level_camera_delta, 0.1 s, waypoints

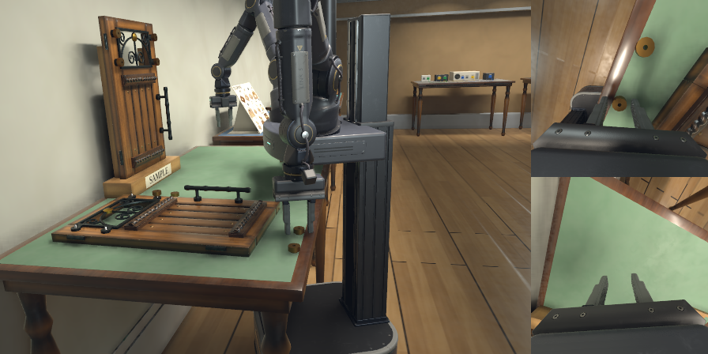R -189 252 1846, 1 100 0, 95 0 31, 42. L 62 371 909, 0 100 0, -99 0 -11, 42. Base. Camera 385, -1 26 97, 100 4 0

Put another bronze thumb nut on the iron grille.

R500500501500500500500 L500500500499501500493 B500500500
